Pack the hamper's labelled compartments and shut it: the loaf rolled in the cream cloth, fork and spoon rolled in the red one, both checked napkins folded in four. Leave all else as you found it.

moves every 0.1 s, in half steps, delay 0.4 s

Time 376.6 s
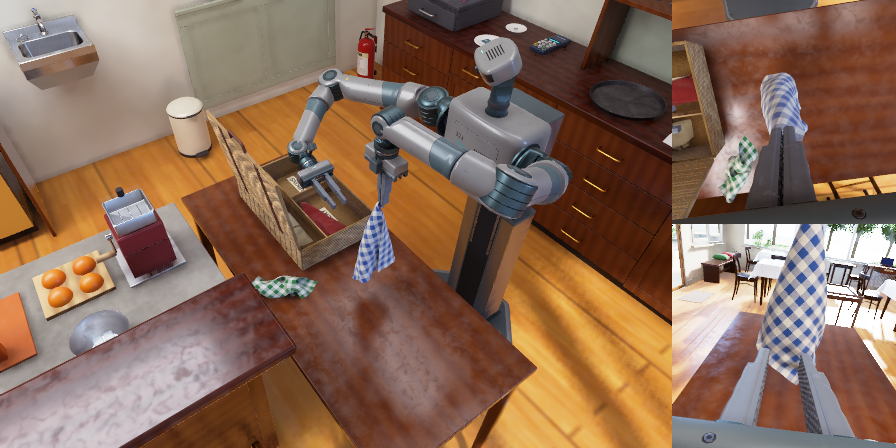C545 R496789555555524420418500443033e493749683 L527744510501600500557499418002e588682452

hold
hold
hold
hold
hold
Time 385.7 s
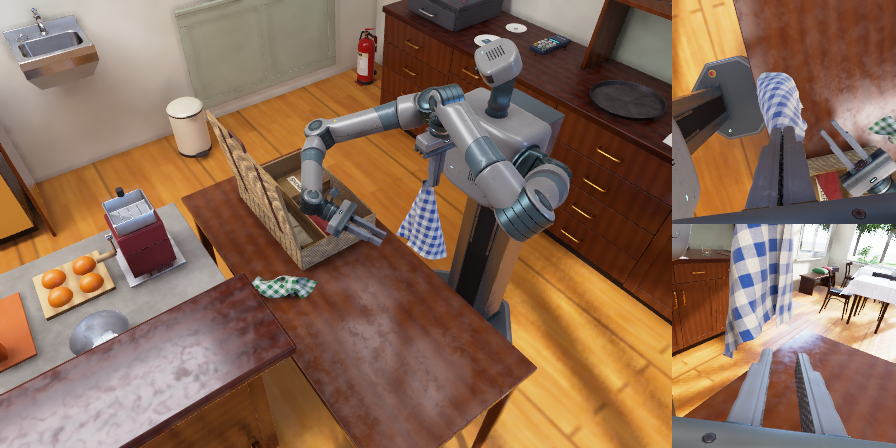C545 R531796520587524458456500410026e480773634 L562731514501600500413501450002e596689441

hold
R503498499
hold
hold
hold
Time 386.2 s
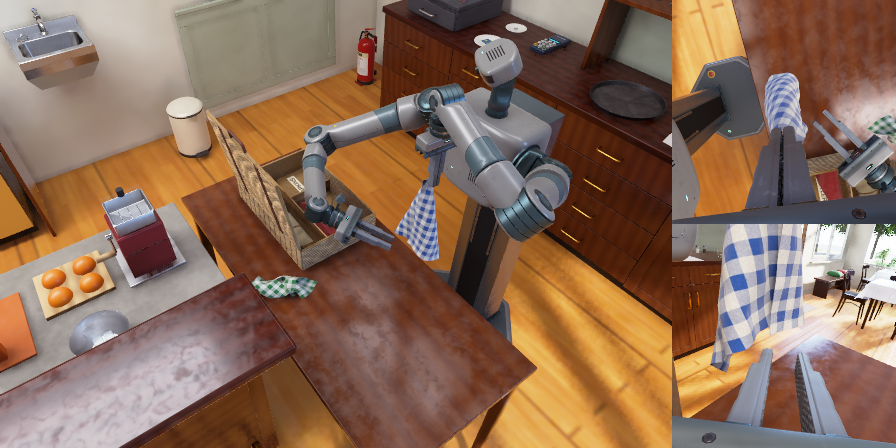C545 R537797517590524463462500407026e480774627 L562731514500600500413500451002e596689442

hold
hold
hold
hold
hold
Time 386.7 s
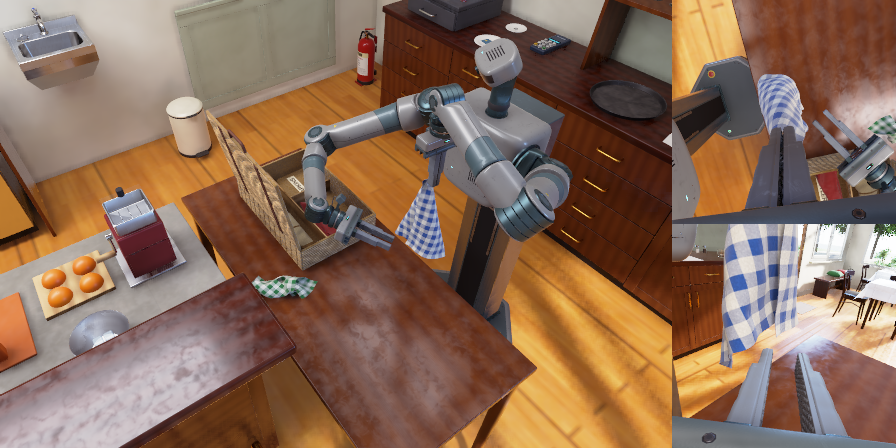C545 R537797517590524463462500407026e480774627 L562731514500600500413500451002e596689442

hold
hold
hold
hold
hold
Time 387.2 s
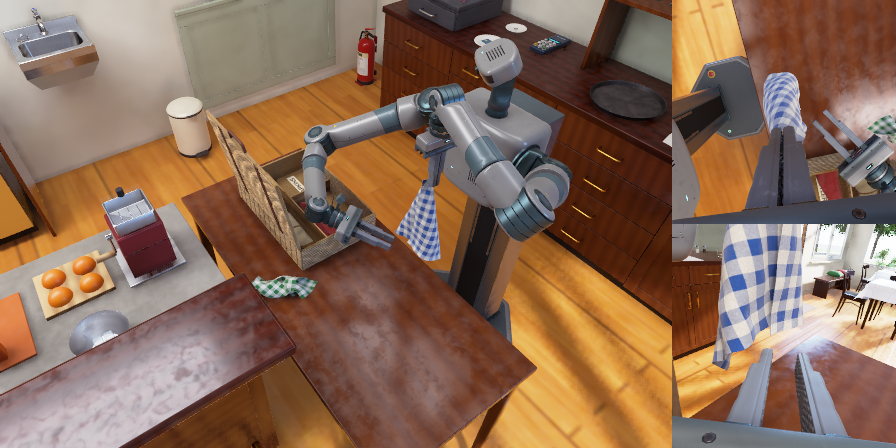C545 R537797517590524463462500407026e480774627 L562731514500600500413500451002e596689442

hold
hold
hold
hold
hold
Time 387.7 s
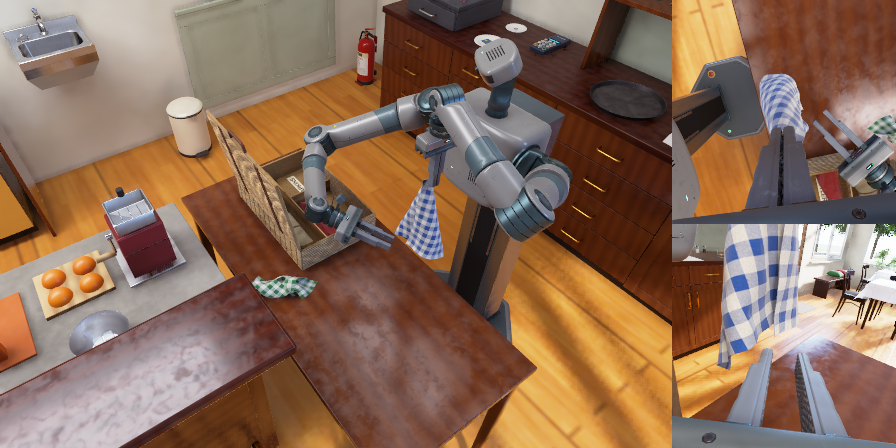C545 R537797517590524463462500407026e480774627 L562731514500600500413500451002e596689442

hold
hold
hold
hold
R507498500
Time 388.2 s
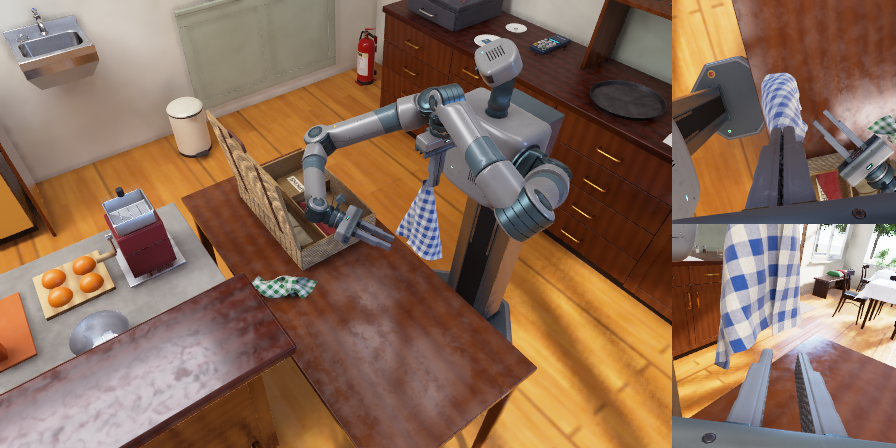C545 R537797517590524463462500407026e480774627 L562731514500600500413500451002e596689442

R513498499499498502500
R519500496
R525500495500496500500
R528500495500496500500
R529498496500494500500
R529498496500494500500
R528498498
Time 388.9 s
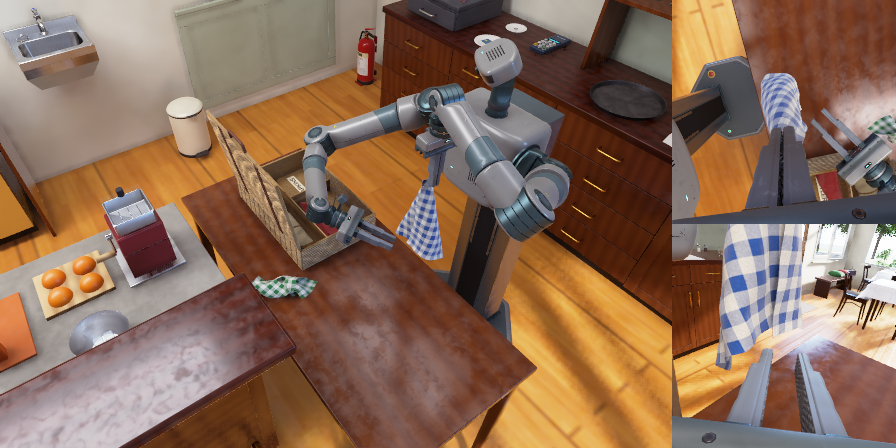C545 R539797517590524464463500407026e480774626 L562731514500600500413500451002e596689442

R529498500e499498487
R529498500500498500500
R529496500
R527496497
R526494491
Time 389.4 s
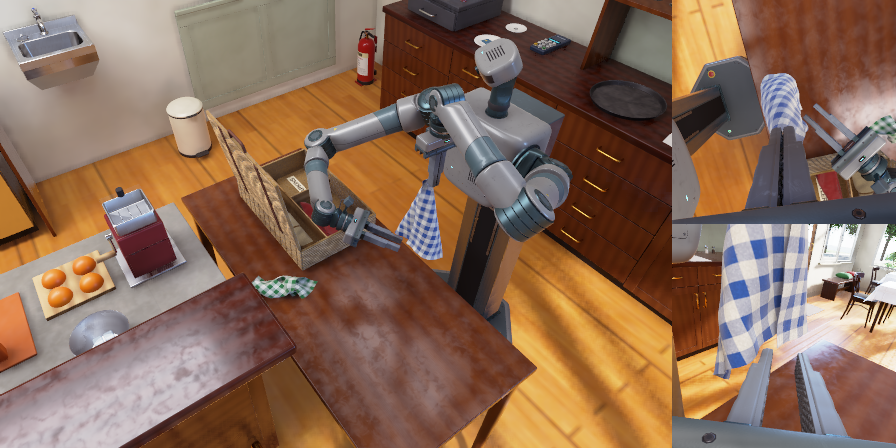C545 R544797516591524467466500406026e480775623 L562731514500600500413500451002e596689442

R524492487
R520490485
R519488484
R515488486
R511490491
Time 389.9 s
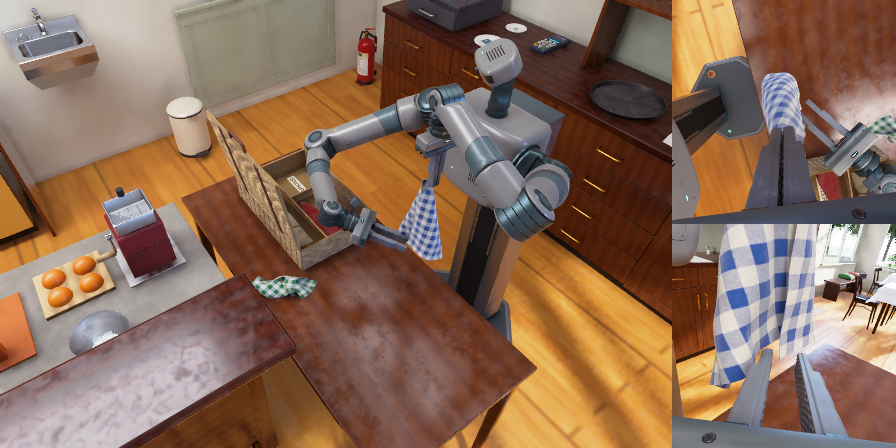C545 R550797515592524468467500406026e480775621 L562731514500600500413500451002e596689442

R508492496
hold
hold
hold
hold
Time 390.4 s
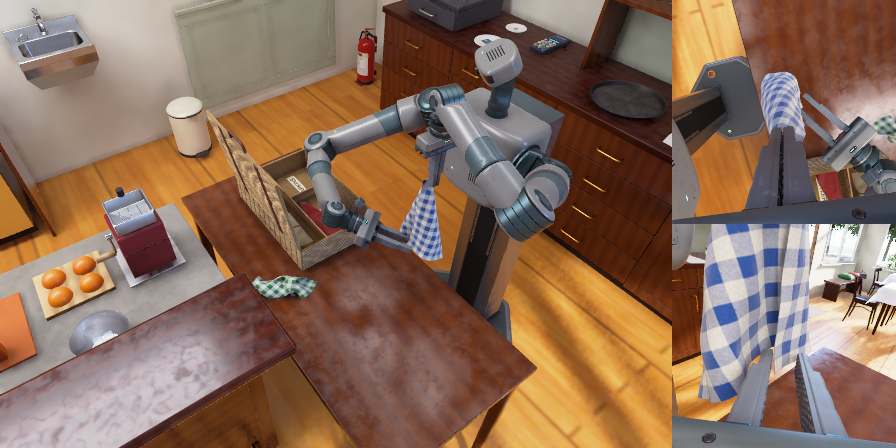C545 R553795512592524468467500406026e480775618 L562731514500600500413500451002e596689442

hold
R502500501
R501500503
hold
hold
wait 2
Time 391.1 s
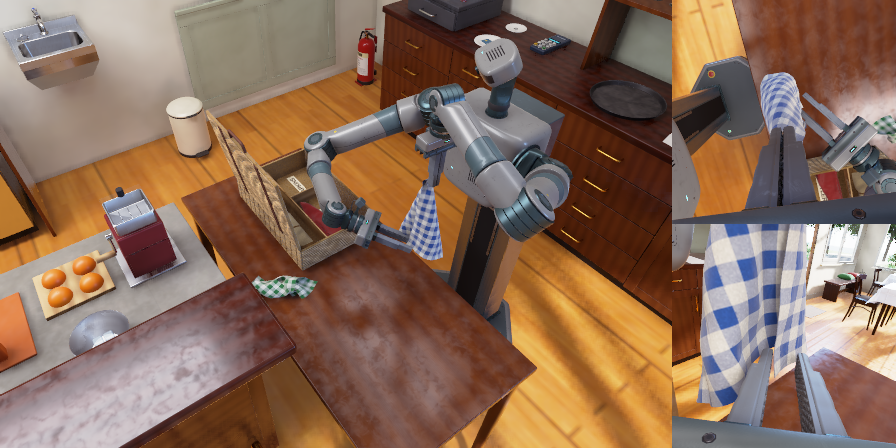C545 R553794512592524468467500406026e480775618 L562731514500600500413500451002e596689442

hold
R504500501
R506500499
R508502498
R508502498500500500491
R508500503
R505500506500500500493
R504498508
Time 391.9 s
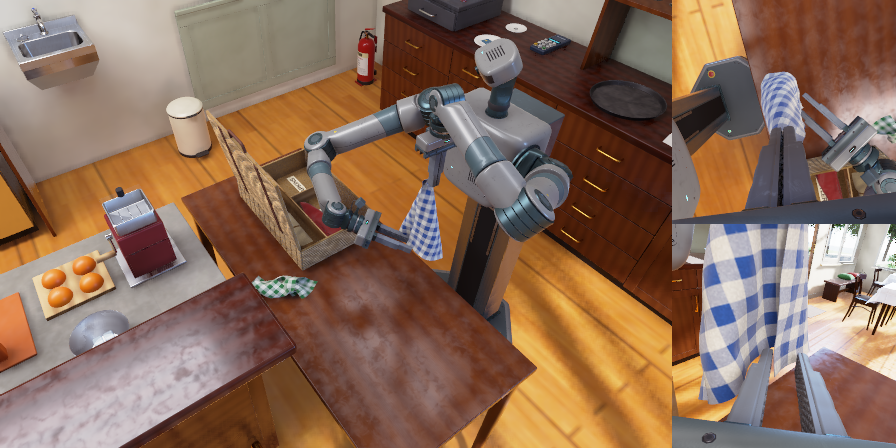C545 R553795512592524468467500406026e480775618 L562731514500600500413500451002e596689442

R506498509500500500492
R506498509
R504500508
R504500505
R502498504
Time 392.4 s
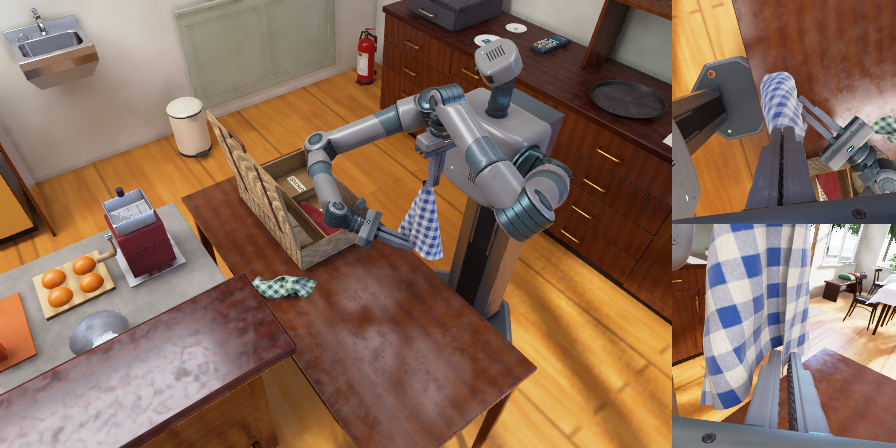C545 R554795512592524468467500406002e480775618 L562731514500600500413500451002e596689442

hold
hold
hold
hold
R488494504501504503500 L503502495500494500500
R474490506502508504500 L505504486500486500500
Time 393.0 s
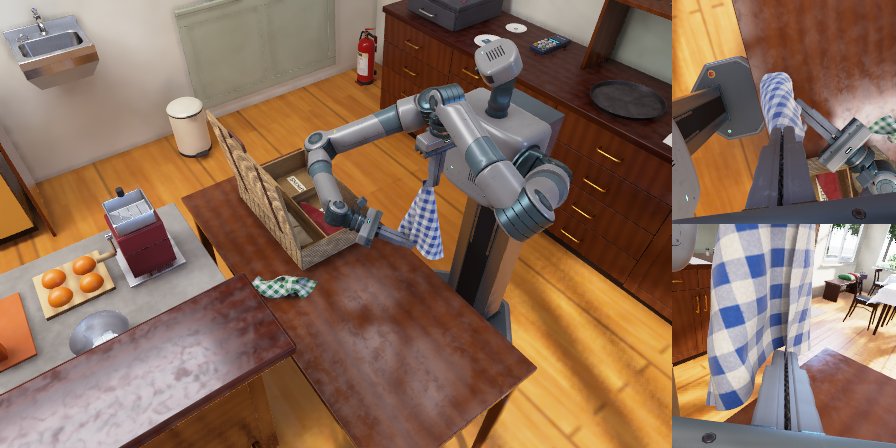C545 R554795514592524468467500406002e480776619 L562731514500600500413500451002e596689442

R452482510503512507500 L506506477500478500500
R439478514502516508500 L506508470500470500500e531504480
R436474519503518509500 L506510467500464500500
R439472521505520511500 L504510466500462500500
R447470524508520513500e489444555 L501512467500460500500
R454472524510520514500e489438551 L497514469499460502500
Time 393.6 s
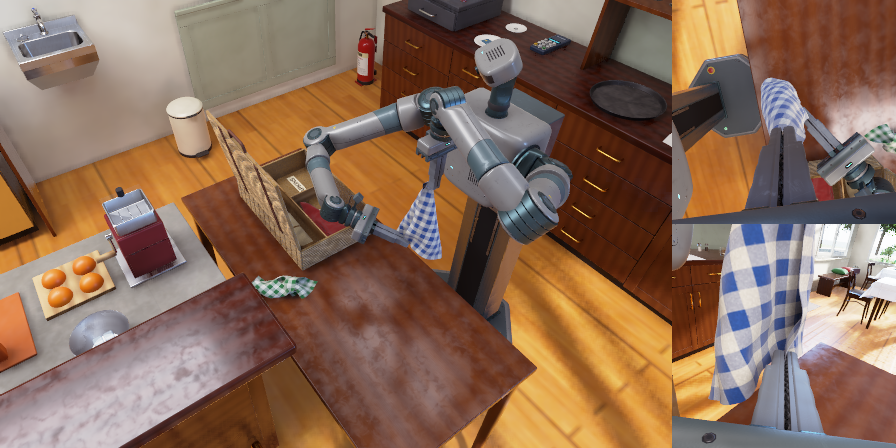C545 R549793515590526464463500407002e479773623 L562732511500600500418500443002e598689440

R459472525511520515500 L496514471499460502500
R464474524510518517500 L496514471499460502500
R467472523510518517500 L494514469500458500500
R468472522512518518500 L493514471500458500500e521506488
R470472523513518516500 L492516473500458500500e518504491
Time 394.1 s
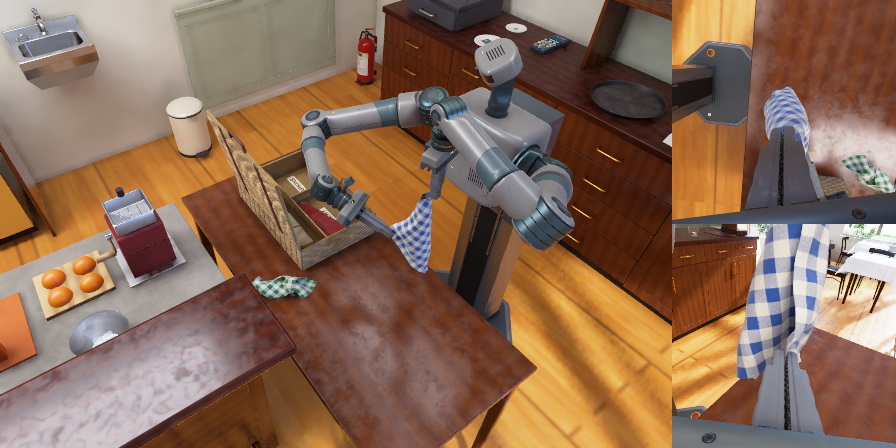C545 R536788519581536453449501414002e477763635 L562735504500600500437500422002e605690436

R472472522513518516500 L491516474500460500500e517502493
R475472522511518515500 L491518477500460500500
R477472523513518516500 L493520478500460500500
R480472522513516516500 L492522480498460499500
R481472524517516517500 L492524480499460497500
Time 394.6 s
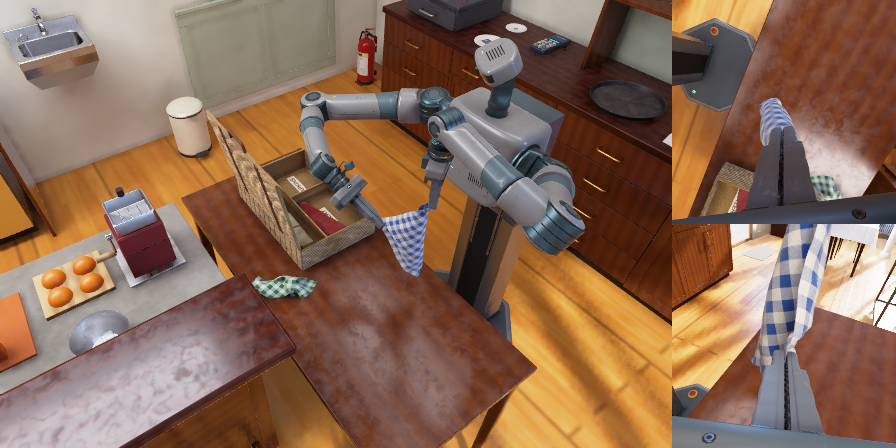C545 R529782524569549446438501422002e476749644 L560738498500600500464500407002e610691433

R483472525517514517500 L493526483499458494500
R485472526517514517500 L493528483500458493500
R485472526517514517500 L494532484500460493500e498508496
R486472524517514517500 L493534485502460494500
R490472522520512516500 L494534488501460496500
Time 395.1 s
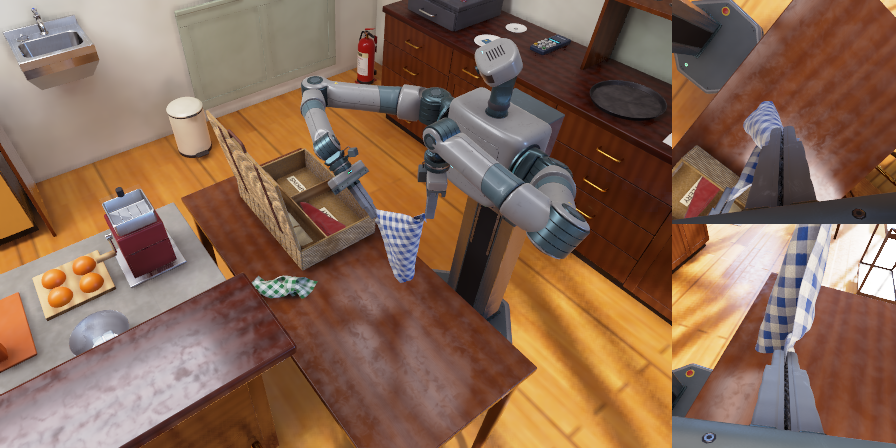C545 R524776529555562445429501430002e477737651 L557743493502600500493500400002e612692432

R492472519520512516500 L494536488501460496500
R494472515522510518500 L495538489500460493500
R495472514522510518500 L496542492504460491500
R497472515524508519500 L496546495505462489500e492522494
R500472514524506519500 L498548496505462489500
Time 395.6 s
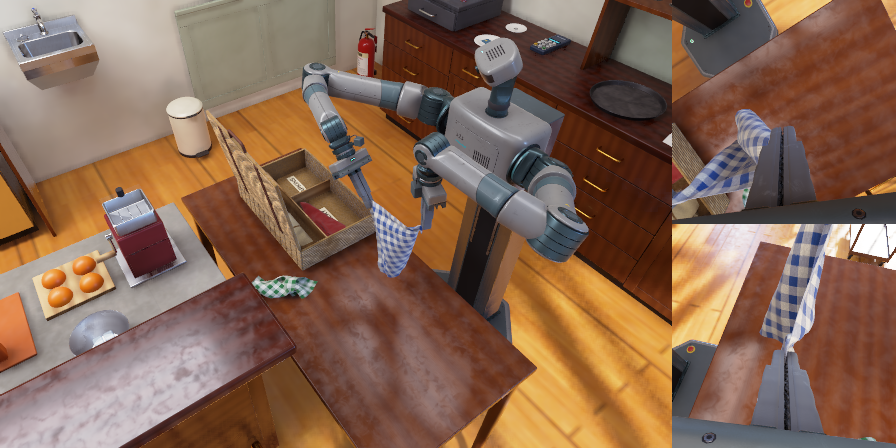C545 R520771534542575449422501437002e478725652 L555751490507600502523500403002e612694431

R501476513520504516500e505446462 L499542497504468491500
R503482509516504511500e504456469 L500532500503476495500
R503488507510502507500e503474482 L502518501502486497500
R502494504e500488493
hold
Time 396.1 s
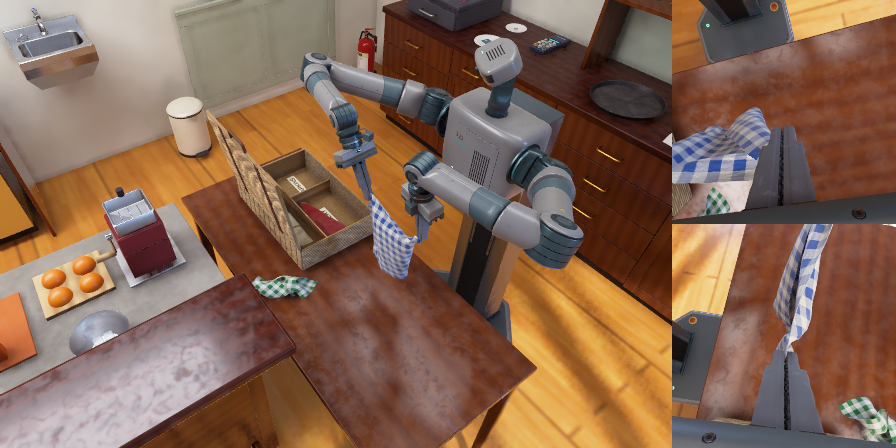C545 R519765537528587460418500442002e478713647 L554760489513599507550500413002e611698430

hold
hold
hold
hold
hold
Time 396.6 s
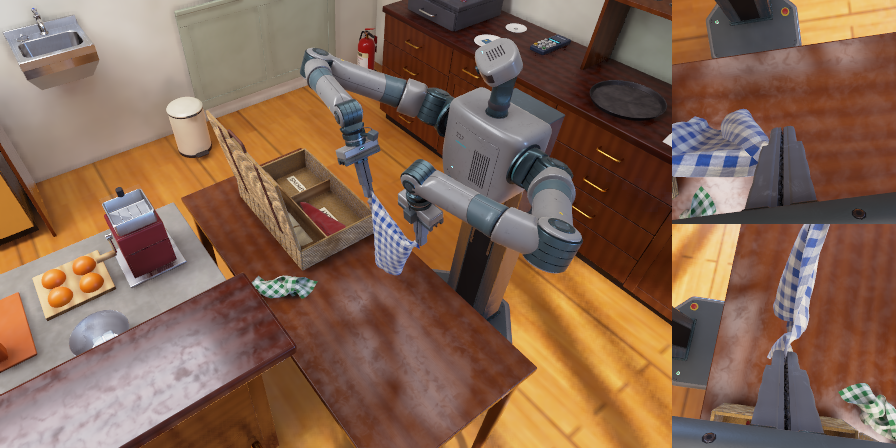C545 R519764538524591465418500443002e479707643 L554764488515598510557500418002e610700429

hold
hold
hold
hold
hold
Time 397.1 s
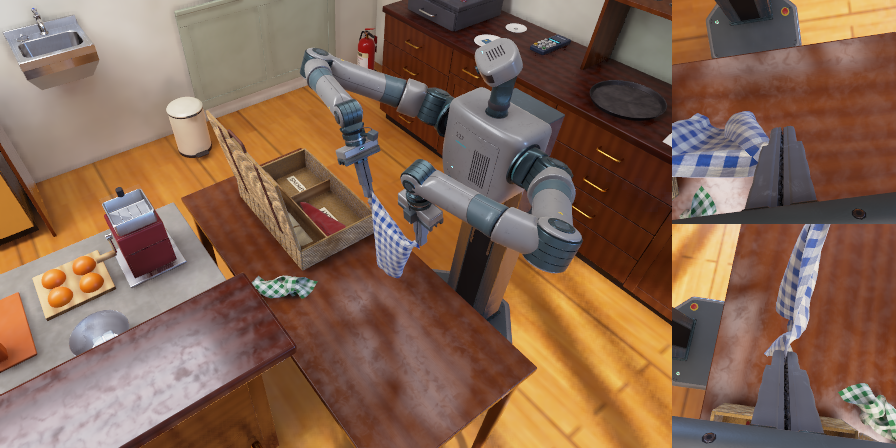C545 R519764538524591465418500443002e479707643 L554764488515598510557500418002e610700429

hold
hold
hold
hold
hold
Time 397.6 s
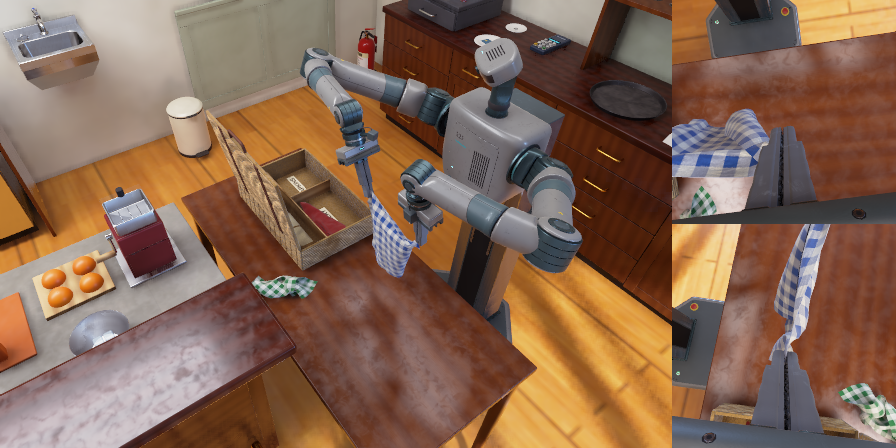C545 R519764538524591465418500443002e479707643 L554764488515598510557500418002e610700429

L503498499499508502500
R502498501502500501500 L503496499501516503500
R502496501503500502500 L503494499499528504500
R502496501505500503500 L503492499500536507500
R503496502507500505500 L504492498499542509500
